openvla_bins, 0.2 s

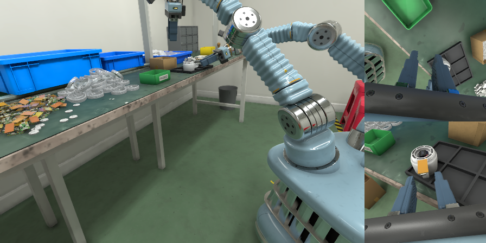R 106 -292 991, -90 42 9, -9 -39 91, 34. L -40 -346 818, -5 82 58, -21 -57 79, 27. Camera 931, -5 -91 -40

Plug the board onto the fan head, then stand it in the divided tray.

148 115 125 128 128 128 91 128 128 128 128 128 128 73
